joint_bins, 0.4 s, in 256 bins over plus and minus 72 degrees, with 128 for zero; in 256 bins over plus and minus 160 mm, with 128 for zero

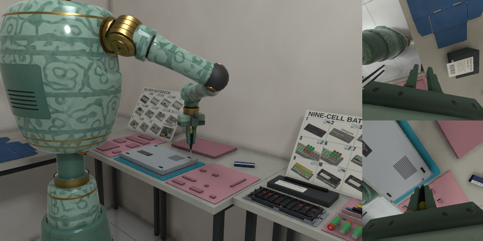R joints 47 58 -72 103 87 -88 -156, 387 -315 120, 1 0 -100, 73 -69 1, 12. L joints 42 90 -71 131 90 -79 18, 264 387 199, 1 0 -100, 76 64 1, 22. Torso joints 467. Base. Camera -789 -831 506, 88 42 -22, 43 -90 1

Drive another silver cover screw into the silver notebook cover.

128 128 128 128 128 128 128 1 128 128 128 128 128 128 128 51 128 128 128 128
